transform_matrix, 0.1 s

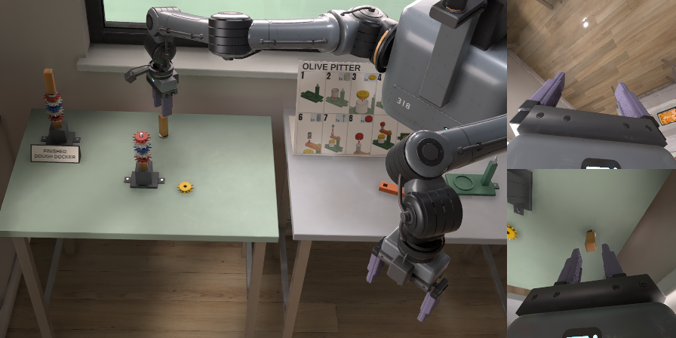R 317 -682 111, 0 1 -100, -23 -97 0, 39. L 593 245 461, 0 0 -100, 0 100 0, 94. Base. Camera 1263 458 1390, -54 -44 -72, -69 72 7
right matrix: 0.974 -0.227 -0.005 0.317 -0.227 -0.974 0.006 -0.682 -0.006 -0.005 -1.000 0.111; gripper: 0.039
left matrix: -1.000 0.000 0.001 0.593 0.000 1.000 0.000 0.245 -0.001 0.000 -1.000 0.461; gripper: 0.094
base: 0.000 0.000 0.000

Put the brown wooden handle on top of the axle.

right matrix: 0.974 -0.228 -0.002 0.318 -0.228 -0.974 0.002 -0.682 -0.003 -0.002 -1.000 0.108
